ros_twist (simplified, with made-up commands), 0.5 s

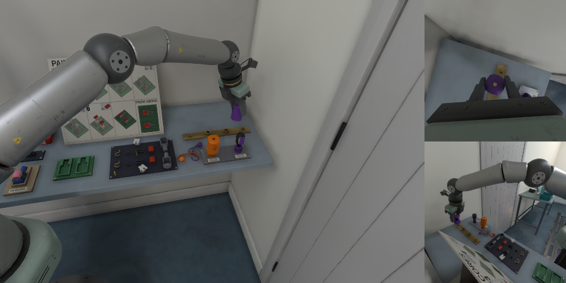R 637 -491 89, 14 -27 -95, -75 -66 8, 41. Base. Camera -150 -444 617, 75 4 -66, 10 -99 5

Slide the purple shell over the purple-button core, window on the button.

twist: {linear: {x: -0.071, y: -0.004, z: 0.038}, angular: {x: 0.21, y: 0.07, z: 0.99}}
gripper: {position: 0.031}
cmd_vel: {linear: {x: 0.000, y: 0.000}, angular: {z: 0.000}}
